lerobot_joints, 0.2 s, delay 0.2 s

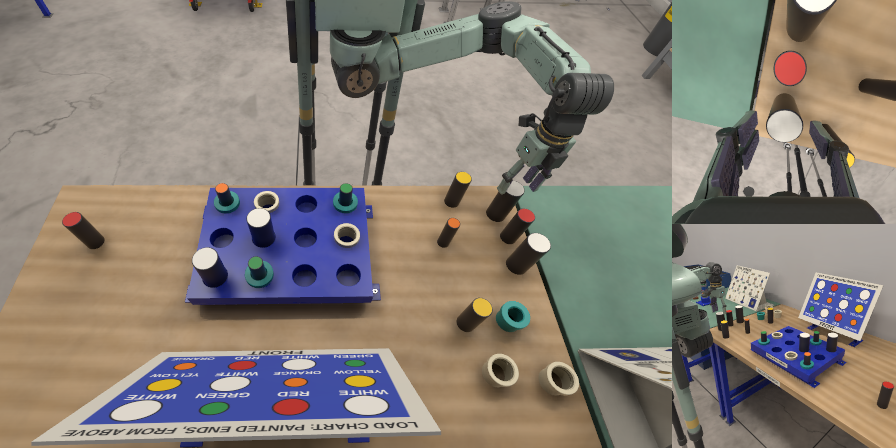R joints -100 105 76 99 -107 -101 -17, 552 369 128, 0 0 -100, 26 -96 0, 66. Torso joints 619. Base. Camera 1078 -81 770, -54 3 -84, 2 100 3
{"j1.pos": -100.1, "j2.pos": 104.5, "j3.pos": 76.2, "j4.pos": 98.7, "j5.pos": -106.7, "j6.pos": -100.9, "j7.pos": -17.2, "grip.pos": 55, "t1.pos": 619.0, "forward.pos": 0.0, "left.pos": 0.0, "turn_left.pos": 0.0}

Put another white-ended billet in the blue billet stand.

{"j1.pos": -100.8, "j2.pos": 102.7, "j3.pos": 79.0, "j4.pos": 101.2, "j5.pos": -104.7, "j6.pos": -97.9, "j7.pos": -18.0, "grip.pos": 55, "t1.pos": 618.0, "forward.pos": 0.0, "left.pos": 0.0, "turn_left.pos": 0.0}
